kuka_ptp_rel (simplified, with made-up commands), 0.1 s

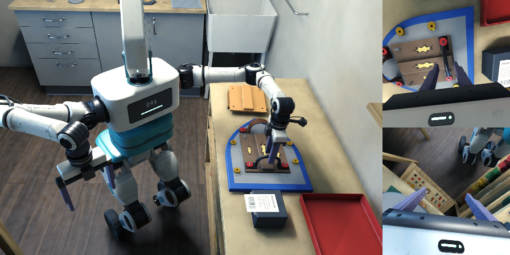R joints -9 123 27 109 -54 93 -149, 359 -359 1004, 0 0 -100, 0 100 0, 128. L joints 100 50 -89 81 -84 99 84, 524 324 896, 0 0 -100, 79 -61 0, 48. Torso joints 240. Base. Camera 1015 -493 1829, -58 47 -66, 61 79 2

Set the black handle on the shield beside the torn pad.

L: PTP_REL {A1 -0.04, A2 0.02, A3 -0.02, A4 -0.03, A5 -0.03, A6 -0.05, A7 -0.06}
